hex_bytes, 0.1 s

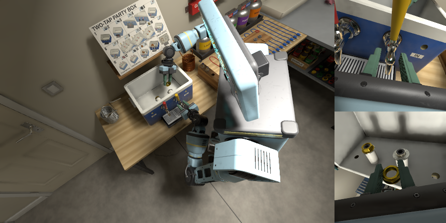R -139 858 678, -17 80 -57, 72 50 48, 30. L -50 907 529, -51 36 78, 83 -4 56, 37. Base. Camera 1079, -14 87 46, 99 16 0

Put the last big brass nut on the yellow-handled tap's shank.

800800800800800800FF880E8058667E58047B8B17800800800
